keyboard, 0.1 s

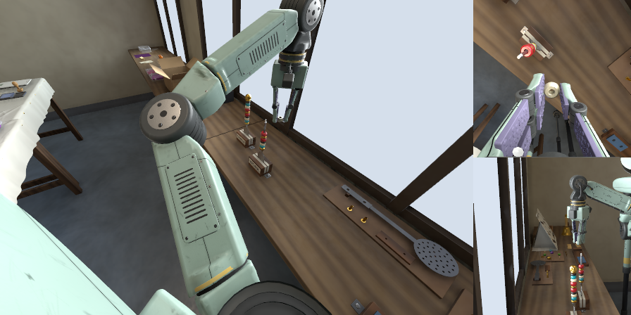R 139 268 486, 1 100 -1, 97 -1 -26, 19. Base. Camera 1337, 0 68 73, 100 0 0

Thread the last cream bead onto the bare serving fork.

> a9 w13 e1 x10
